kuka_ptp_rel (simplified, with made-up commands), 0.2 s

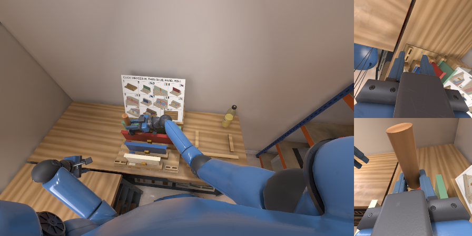R joints -25 23 65 78 -57 -85, 562 206 238, 15 97 -18, 99 -15 1, 30. L joints 44 -6 128 14 -107 52, 363 419 206, 35 0 -94, 94 1 35, 36. Torso joints 790. Base. Camera 101 -11 894, 58 -9 -81, -15 -99 0

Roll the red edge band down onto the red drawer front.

R: PTP_REL {A1 2.84, A2 -3.76, A3 5.76, A4 -0.82, A5 -3.06, A6 1.21}
R: GRIP(0.0)
L: PTP_REL {A1 0.03, A2 0.03, A3 -0.06, A4 0.02, A5 0.01, A6 -0.03}
